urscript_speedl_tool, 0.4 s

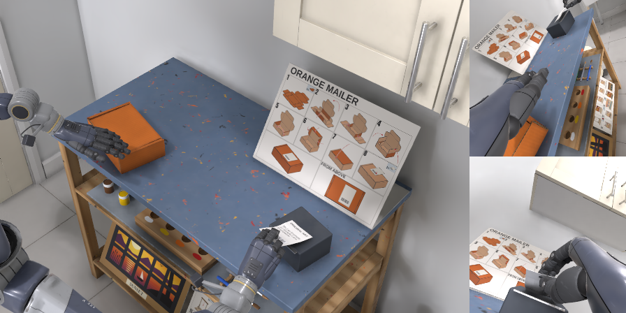R 86 1149 961, 43 34 84, 30 -93 22, 0, tips 15 43 123, 23 54 125, 6 55 125, -9 40 60, -21 40 54. L -389 1155 1229, 17 98 -1, -98 17 5, 30, tips 56 -104 74, 27 -143 97, 4 -154 102, -18 -145 97, -40 -123 85. Base. Camera 2039, 0 68 74, 100 0 0

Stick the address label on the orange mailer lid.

speedl(in_tool([0.063, 0.067, -0.078, 0.00, 0.00, 0.02]), a=5) # right
rq_move(255) # right
set_thumb([0.000, 0.000, 0.000]) # right
set_index([0.000, 0.000, 0.000]) # right
set_middle([0.000, 0.000, 0.000]) # right
set_ring([-0.002, 0.001, -0.007]) # right
set_little([-0.001, 0.003, -0.004]) # right
speedl(in_tool([-0.001, -0.001, 0.001, 0.00, 0.00, 0.00]), a=5) # left
rq_move(176) # left
set_thumb([0.000, 0.000, 0.000]) # left
set_index([0.000, 0.000, 0.000]) # left
set_middle([0.000, 0.000, 0.000]) # left
set_ring([0.000, 0.000, 0.000]) # left
set_little([0.000, 0.000, 0.000]) # left
set_base([0.000, 0.000, 0.000])
